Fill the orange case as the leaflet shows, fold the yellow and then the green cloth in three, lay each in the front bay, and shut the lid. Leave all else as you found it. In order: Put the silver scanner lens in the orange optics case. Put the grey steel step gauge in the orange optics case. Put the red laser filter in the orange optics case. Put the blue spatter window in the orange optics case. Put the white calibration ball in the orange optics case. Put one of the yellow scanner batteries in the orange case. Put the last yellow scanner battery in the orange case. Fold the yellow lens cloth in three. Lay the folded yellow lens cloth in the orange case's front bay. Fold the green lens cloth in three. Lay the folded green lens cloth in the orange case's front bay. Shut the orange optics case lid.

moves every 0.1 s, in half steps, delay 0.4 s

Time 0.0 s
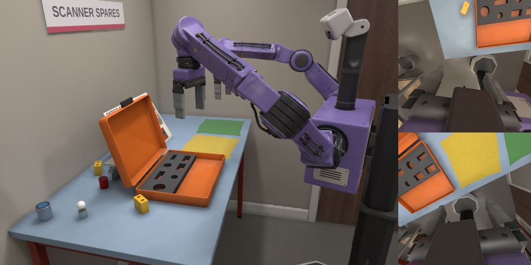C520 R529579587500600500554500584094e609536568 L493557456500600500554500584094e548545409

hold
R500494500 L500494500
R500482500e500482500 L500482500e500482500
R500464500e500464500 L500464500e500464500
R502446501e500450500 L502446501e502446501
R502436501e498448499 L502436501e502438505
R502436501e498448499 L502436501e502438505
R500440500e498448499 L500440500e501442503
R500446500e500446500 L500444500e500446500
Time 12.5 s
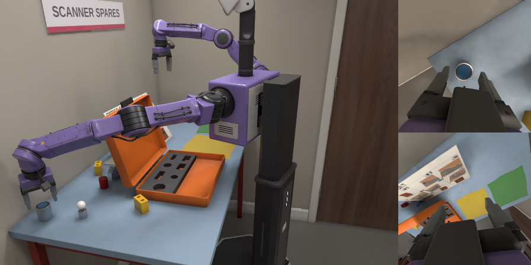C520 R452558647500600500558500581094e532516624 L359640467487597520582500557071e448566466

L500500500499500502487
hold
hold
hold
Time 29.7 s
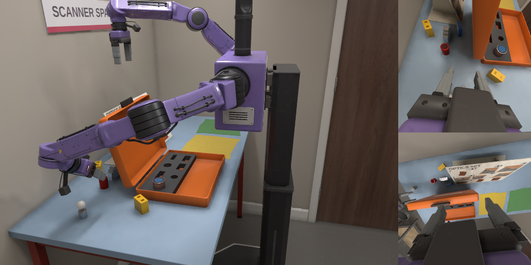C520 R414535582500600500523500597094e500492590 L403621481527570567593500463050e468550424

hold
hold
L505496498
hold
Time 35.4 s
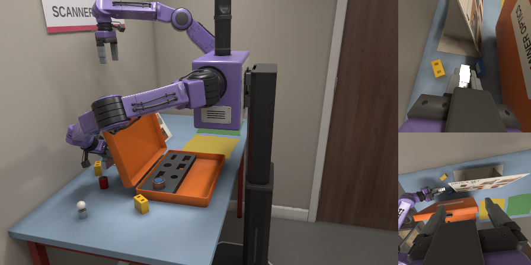C520 R400535588500600500525500597094e483492596 L399627536523571566594500467024e438552445

L483484359
L501486361e551500438
L536486372500498500500
L570488388500496500500
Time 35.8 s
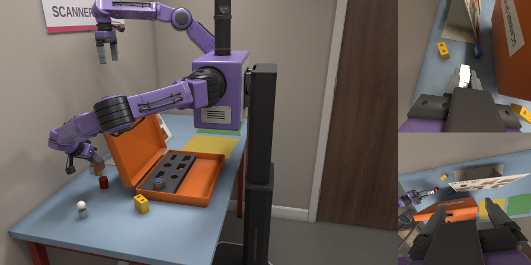C520 R400535587500600500525500597094e483492596 L394623514523571567594500467024e444549435

L604490411
L626490434502496501500
L636490451503496499500
L641492461503494499500
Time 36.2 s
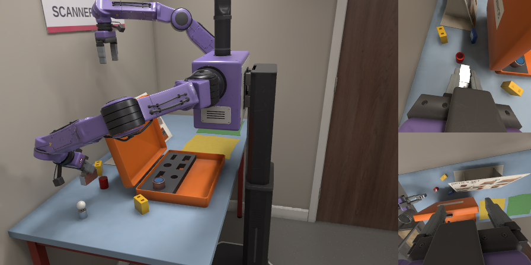C520 R400535588500600500525500597094e483492596 L394622495523571567594500467024e451549425

L641492477501494498500
L639494499
L627498538501496498500
L611500574
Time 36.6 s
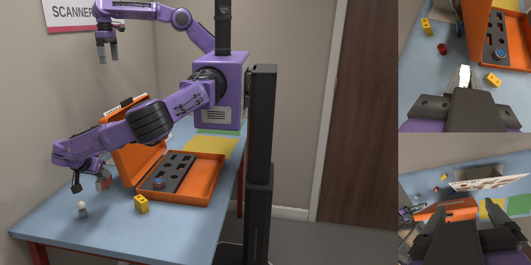C520 R400535587500600500525500597094e482493596 L415621481521571567595500470024e470547411

L588502606
L568502624
L557504633
L551504635
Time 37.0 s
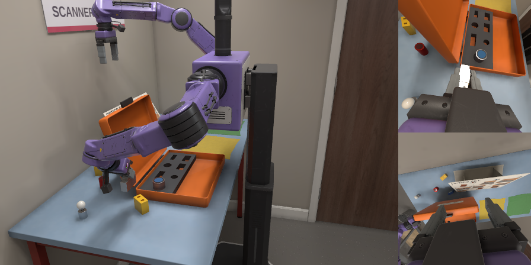C520 R400535587500600500525500597094e482493596 L437621482519571568596500473024e490547404

L550504634502500501500
L548506632
L542522610e398518553
L533540583
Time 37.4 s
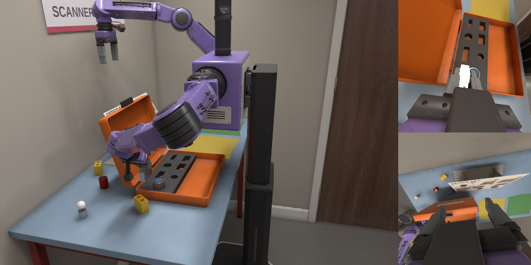C520 R400535588500600500525500597094e483492596 L448622503519571568596500473024e487548405

L519554550
L510556523
L504540506
hold
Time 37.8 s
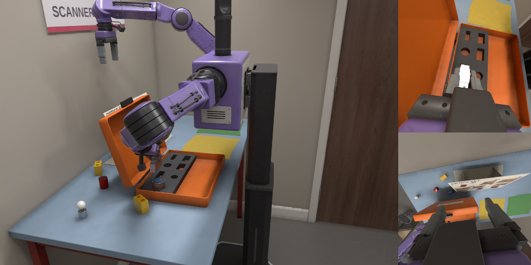C520 R400535588500600500525500597094e483492596 L454624521519571568596500473024e469549412

hold
L500500500
hold
hold
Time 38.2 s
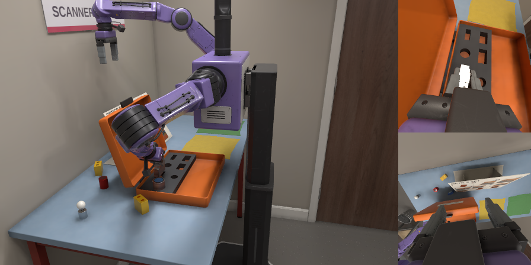C520 R400535588500600500525500597094e483492596 L456634527519571568596500473024e460553418

L498496506
L498496512
hold
hold
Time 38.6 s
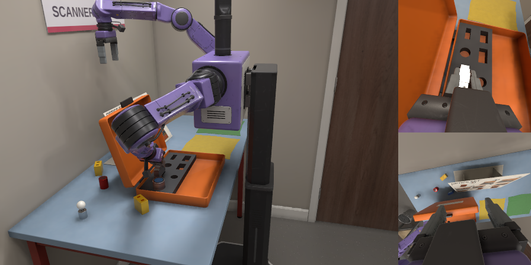C520 R400535588500600500525500597094e483492596 L456634527519571568596500473024e460553418

hold
hold
hold
L500498500
